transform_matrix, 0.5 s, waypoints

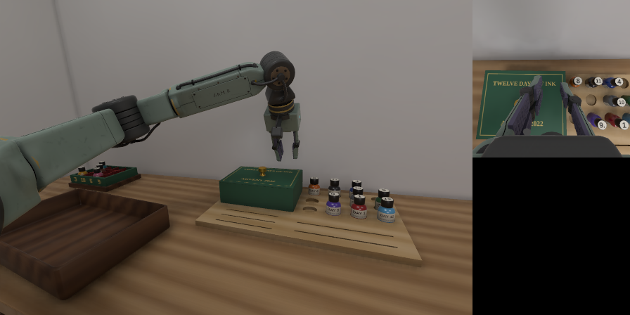R 847 -217 146, 50 0 -87, -2 -100 -1, 33. Base. Camera 184 -338 293, 90 38 -23, 38 -92 -6
matrix: 0.868 -0.017 0.497 0.847 -0.018 -1.000 -0.003 -0.217 0.497 -0.006 -0.868 0.146; gripper: 0.033
base: 0.000 0.000 0.000

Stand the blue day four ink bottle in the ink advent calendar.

matrix: 0.865 -0.019 0.501 0.865 -0.018 -1.000 -0.007 -0.396 0.501 -0.003 -0.865 0.126
